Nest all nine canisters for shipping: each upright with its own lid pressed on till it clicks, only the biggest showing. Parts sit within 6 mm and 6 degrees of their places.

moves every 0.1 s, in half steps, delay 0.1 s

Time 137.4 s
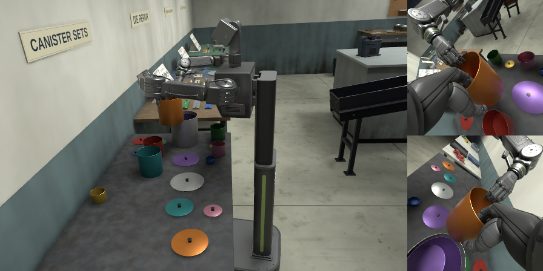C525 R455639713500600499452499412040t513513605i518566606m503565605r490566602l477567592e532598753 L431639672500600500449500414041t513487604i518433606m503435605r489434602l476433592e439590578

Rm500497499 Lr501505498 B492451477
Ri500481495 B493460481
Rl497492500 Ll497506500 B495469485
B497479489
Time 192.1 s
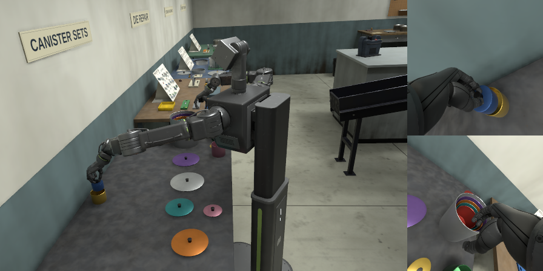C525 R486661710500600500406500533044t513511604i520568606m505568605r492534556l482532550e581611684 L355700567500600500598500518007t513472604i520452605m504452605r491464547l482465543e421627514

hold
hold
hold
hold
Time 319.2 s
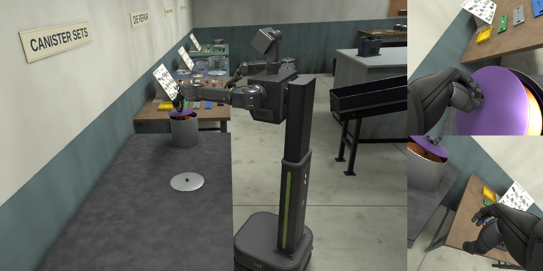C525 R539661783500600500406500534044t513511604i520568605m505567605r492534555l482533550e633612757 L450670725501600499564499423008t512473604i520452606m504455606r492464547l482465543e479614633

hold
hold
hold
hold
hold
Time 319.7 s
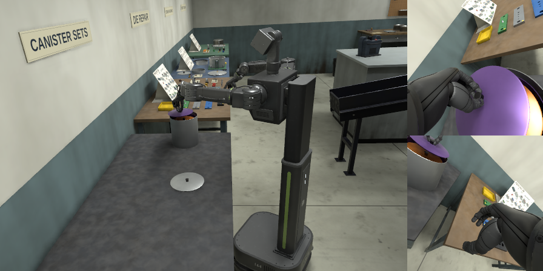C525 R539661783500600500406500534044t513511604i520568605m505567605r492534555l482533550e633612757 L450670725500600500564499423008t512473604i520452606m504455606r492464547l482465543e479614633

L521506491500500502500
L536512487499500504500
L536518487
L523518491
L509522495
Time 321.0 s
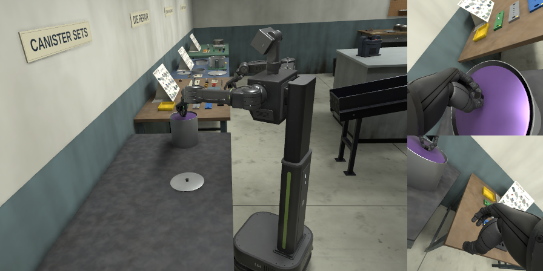C525 R539661783500600500406500534044t513511604i520568605m505567605r492534555l482533550e633612757 L455678723499600499564500423007t512473604i520452606m504455606r492464547l482465543e478617632

L498504500505500503500
L501504496507500505500
L503504493507500505500e497500492
L503504493
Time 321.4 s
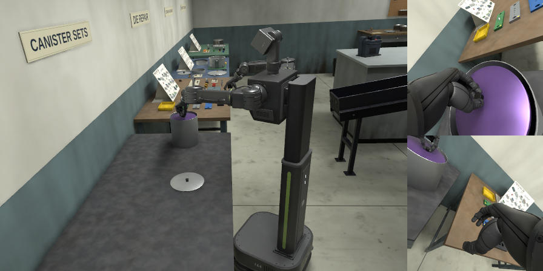C525 R539661783500600500406500534044t513511604i520568605m505567605r492534555l482533550e633612757 L455679724497600500564502423008t512474604i520453605m504455606r492464547l482465543e478618632

L503502493
L503506493
L501510494
L501516496
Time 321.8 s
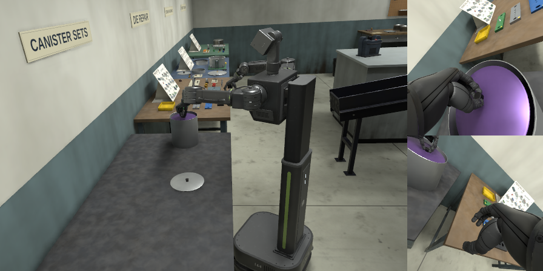C525 R539661783500600500406500534044t513511604i520568605m505567605r492534555l482533550e633613757 L455679724496600502564505423007t512474604i520452605m504455606r492464547l482465543e478617631

L501520496
hold
hold
hold
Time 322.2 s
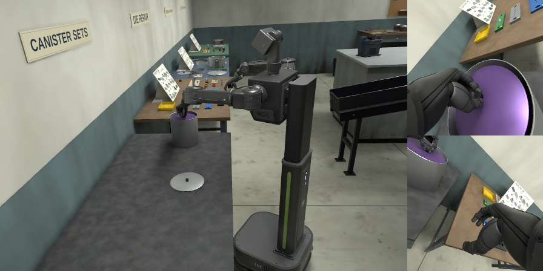C525 R539661783500600500406500534044t513511604i520568605m505567605r492534555l482533550e633613757 L455680724496600503564505423007t512472604i520452606m504454606r492464547l482465543e478618631

L500510498t502485495i498511496m500509495
L500502498t502484495
L500498498r499499499
L500494498t502483494
L501494496
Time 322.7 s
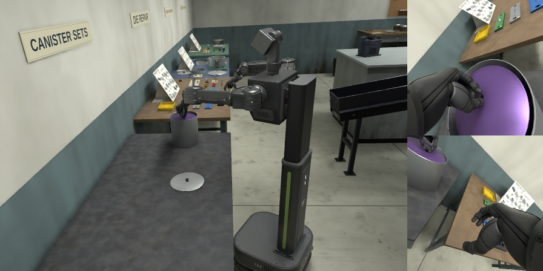C525 R539661783500600500406500534044t513511604i520568605m505567605r492534555l482533550e633613757 L455680724496600502564504423007t512473604i520452606m505455605r491464547l482465543e478618631

hold
L501496496
hold
hold
L502498498t501491497i499505498m500504498
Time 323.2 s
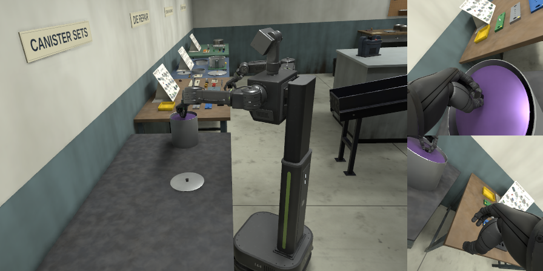C525 R539661783500600500406500534044t513511604i520568605m505567605r492534555l482533550e634613757 L455680724496600502564504423007t513473604i520452606m505455605r491464547l482465543e478618631

Lt500501500i500501500m500501500
Li500499500m500499500
Lt500501500i500498500m500498500
L501500496t500502500i500498500m500498500
Lt500503500i500497500m500497500
Lt500509500i500491499m500487499r500501503l500502502
Lt500516500i500486499m500482499l500501502
Lt500521500i500485500m500483500r500502506l501502504
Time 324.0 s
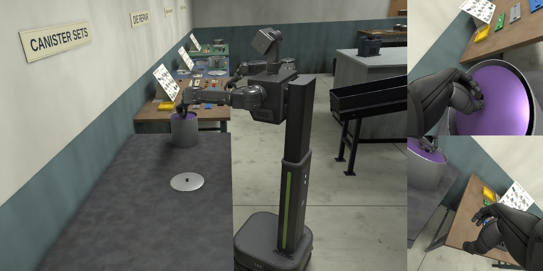C525 R539661783500600500406500534044t513511604i520568605m505567605r492534555l482533550e633613757 L455680724496600502564504423021t512479604i520445605m505446605r491464548l481466544e478618631

Lt501519499r500500503
Lt501515499r500499503l500500501
Lm501499500r500500502l500500501
Lr500500502l500500501
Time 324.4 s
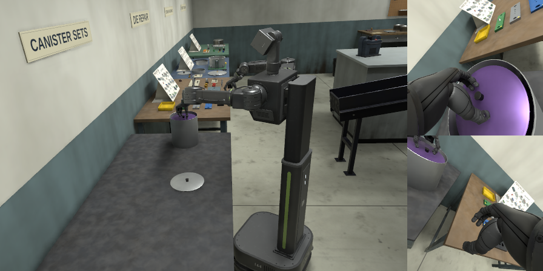C525 R539661783500600500406500534044t513511604i520568605m505567605r492534555l482533550e633613757 L455680724496600502564504423054t513499603i520433606m505432606r491465553l482467547e478618631

L502496498t500501500
L502492498t499498501r500500501l500500501
L502484498t499496501l500500501
L501468492t499492501r500501501l500500501
L502446484500502500500t500490501l501500501e494466487
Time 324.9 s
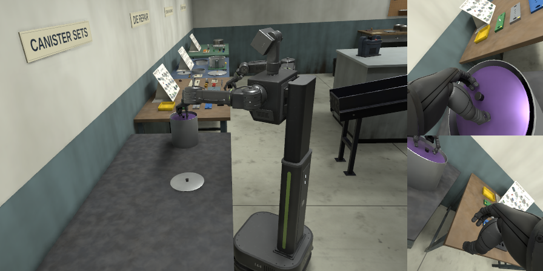C525 R539661783500600500406500534044t513511604i520568605m505567605r492534555l482533550e633613757 L455679724496600502564504423054t513499604i520432606m506432605r491465554l481467548e478617631

L503442463500508500500t500492500l501500501
L504452433500516500500
L507474400500524498500
L510492373498530498500
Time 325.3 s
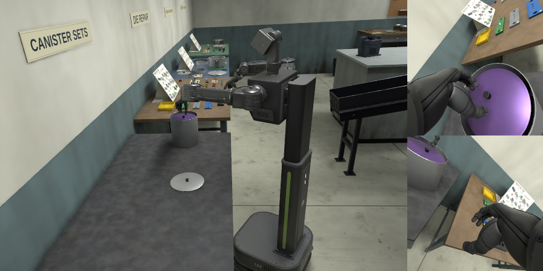C525 R539661783500600500406500534044t513511604i520568605m505567605r492534555l482533550e633613757 L455671720496600502561505421045t513489605i520432606m506432605r491466555l482467549e476612625

L509506359498532498500e475494360
L511514353498534498500e486498352
L511528353497534496500e496506361
L511542357497534496500e506512364
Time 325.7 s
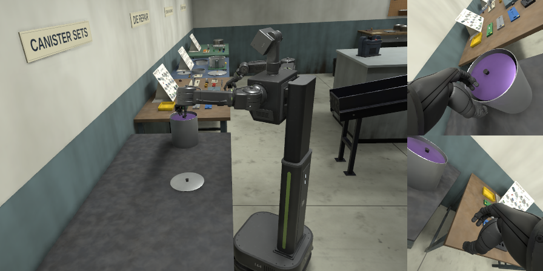C525 R539661783500600500406500534044t513511604i520568605m505567605r492534555l482533550e633612757 L456671699496600503547504412044t513489604i520432606m506432605r491466555l482467550e471610603

L512554361497534496500
L512562363497534496500
L512564365497532496500
L512566365498532498500
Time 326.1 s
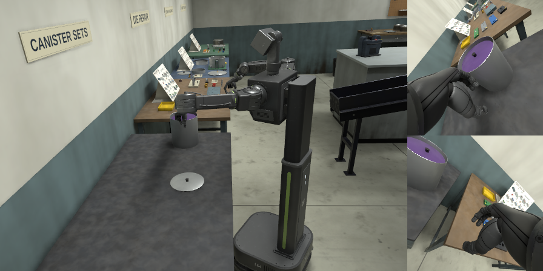C525 R539661783500600500406500534044t513511604i520568605m505567605r492534555l482533550e633613757 L458678677497600502530503405044t513489604i520432606m506432605r491466555l482467550e472613582

L510566365498532498500
L510566363498532498500
L510566365498532498500
L510566365498532498500
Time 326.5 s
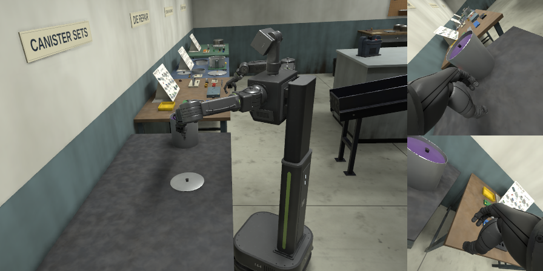C525 R539661783500600500406500534044t513511604i520568605m505567605r492534555l482533550e633613757 L459688655498600502513502401044t513489604i520432606m506432605r491466555l482467550e478617564

L510566365498532498500
L510566365498532498500
L510564365498532498500
L511564367498532498500
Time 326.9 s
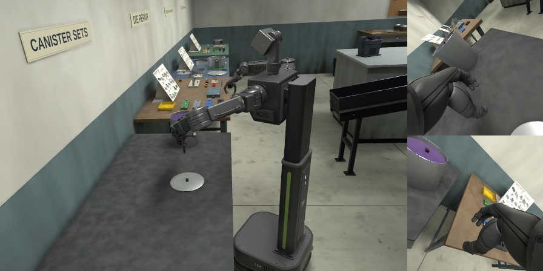C525 R539661783500600500406500534044t513511604i520568605m505567605r492534555l482533550e633613757 L461699634499600501495501400044t513489604i520432606m506432605r491466555l482467550e486621552

L511564367498532498500
L511564369500532500500
L510558379500530500500
L509546400500526500500
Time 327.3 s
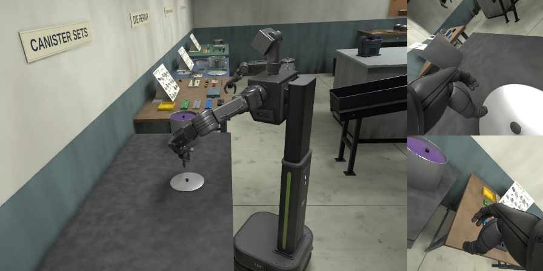C525 R539661783500600500406500534044t513511604i520568605m505567605r492534555l482533550e633613757 L462710613500600500478500403044t513489604i520432606m506432605r491466555l482467550e493622545

L506532430498518500500
L504518461
hold
hold
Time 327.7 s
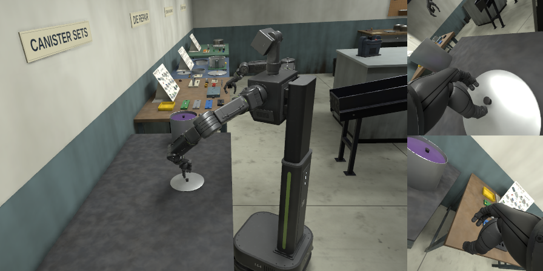C525 R539661783500600500406500534044t513511604i520568605m505567605r492534555l482533550e633613757 L463716599500600501466501406044t513489604i520432606m506432605r491466555l482467550e494623543

hold
hold
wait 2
L500500502
hold
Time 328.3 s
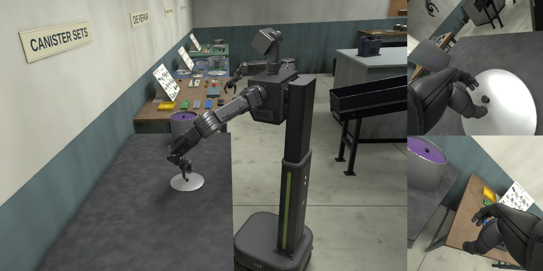C525 R539661783500600500406500534044t513511604i520568605m505567605r492534555l482533550e633613757 L463716599500600500466500406044t513489604i520432606m506432605r491466555l482467550e495623543

hold
hold
hold
L502510500t500495500i500505500m500505500
L502522500e486502514
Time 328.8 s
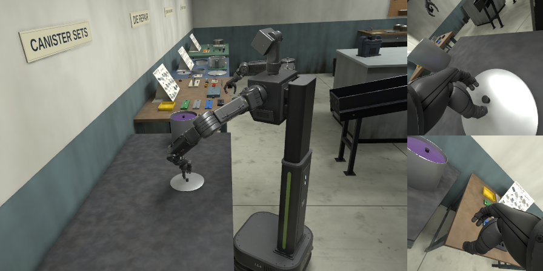C525 R539661783500600500406500534044t513511604i520568605m505567605r492534555l482533550e633613757 L463717599500600500466500406044t513489604i520432606m506432605r491466555l482467550e494623543

L502532500i500506500m500505500
L500534498t500496500i500506500m500506500
L500530498t500496500i500507500m500505500
L502522498t500496500i500507500m500506500
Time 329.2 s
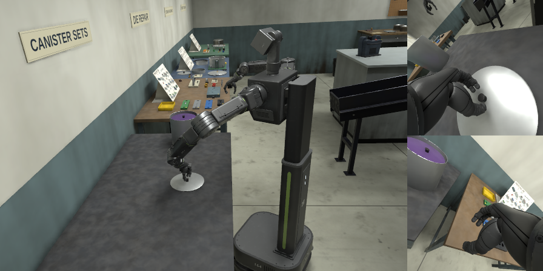C525 R539661783500600500406500534044t513511604i520568605m505567605r492534555l482533550e633612757 L463722599500600500466500406031t513483604i520440606m506440606r491466555l482467550e492624546

L502514500t500496500i500507500m500506500
L502508500t500496500i500507500m500506500
L502504500t500496500i500507500m500506500
L500502500t500496500i500507500m500506500
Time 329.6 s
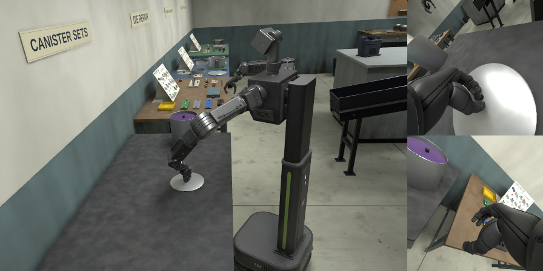C525 R539661783500600500406500534044t513511604i520568605m505567605r492534555l482533550e633612757 L463724599500600500466500406019t513479604i520449606m506447606r491466555l482467550e491626547

L502502500t500496500i500507500m500506500
L502504498t500495500i499507499m500506500
Lt500495500i499502499m500506500
Lt500497499i499505498m500502499
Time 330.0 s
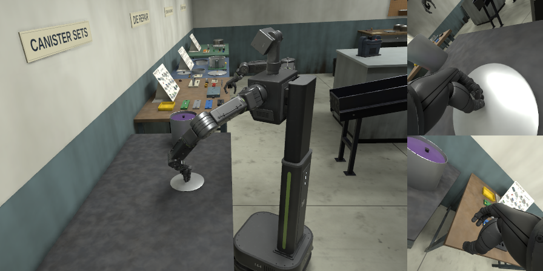C525 R539661783500600500406500535044t513511604i520568605m505567605r492534555l482533550e633612757 L463724599500600500466500406010t513476605i521453607m506453606r491466555l482467550e491626547

L499500496t500493498i498508498m499503498r500500499
L499496496t501488496i498510497m499504497r500500497l500500498
L499488496t501487496m499506497
L500476502m500505497l501500498
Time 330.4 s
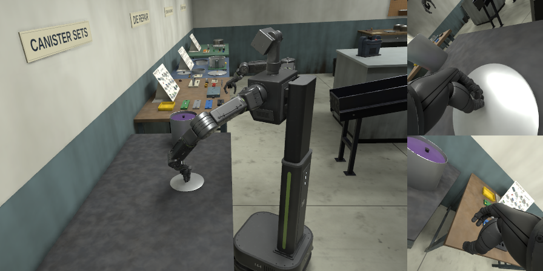C525 R539661783500600500406500534044t513511604i520568605m505567605r492534555l482533550e633612757 L463724599500600500466500406008t512475605i521455606m505454605r491466554l482467549e491626547

L500460526500498500500t502487496r500500498l501499498
L498448555500494500500r500500498
L495432586500490500500
L491422604500488500500r500500498l500500498
